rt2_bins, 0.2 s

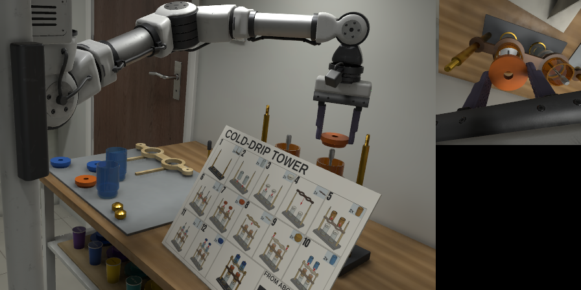R 736 -328 276, 0 0 -100, -35 94 0, 57. Base. Camera -218 -710 548, 77 56 -30, 60 -79 8

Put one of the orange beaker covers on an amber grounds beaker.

0 128 128 121 128 128 128 146 128 128 128
